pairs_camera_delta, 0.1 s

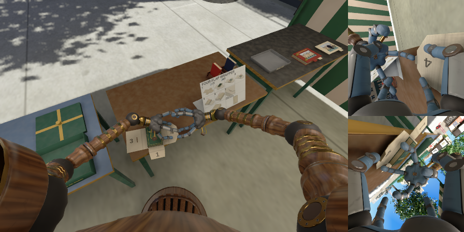R 29 46 963, -96 21 19, -27 -51 -82, 180, tips 0 -100 179, 99 0 179, 0 99 179, -100 0 179. L -2 75 991, 87 20 45, -28 95 11, 131, tips 0 76 179, 75 0 179, 0 -75 179, -76 0 179. Base. Camera 948, 0 -55 -84

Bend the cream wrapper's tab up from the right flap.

R: position x=+0 y=+4 z=+6 rotation rx=-0.1 ry=+0.0 rz=+0.0 grip=+1 thumb thumb_x=+0 thumb_y=+0 thumb_z=+0 index index_x=+0 index_y=+0 index_z=+0 ring ring_x=+0 ring_y=+0 ring_z=+0 | L: position x=+2 y=+3 z=+11 rotation rx=-0.1 ry=+0.0 rz=+0.1 grip=+1 thumb thumb_x=+0 thumb_y=+0 thumb_z=+0 index index_x=+0 index_y=+0 index_z=+0 middle middle_x=+0 middle_y=+0 middle_z=+0 ring ring_x=+0 ring_y=+0 ring_z=+0 | base forward=+0 left=+0 turn_left=+0.0
